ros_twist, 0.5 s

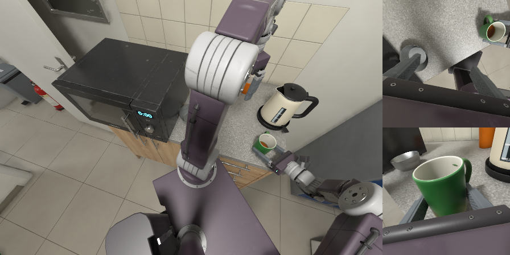R 421 165 46, -7 95 -31, 100 7 0, 76. L 316 349 331, 0 0 -100, 0 -100 0, 110. Camera -26 62 711, 24 46 -85, 89 -46 0

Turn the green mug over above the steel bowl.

right_twist: {linear: {x: -0.063, y: 0.130, z: 0.122}, angular: {x: 0.01, y: -0.01, z: 0.04}}
right_gripper: {position: 0.066}
left_twist: {linear: {x: -0.001, y: 0.000, z: 0.000}, angular: {x: 0.00, y: 0.00, z: 0.00}}
left_gripper: {position: 0.110}
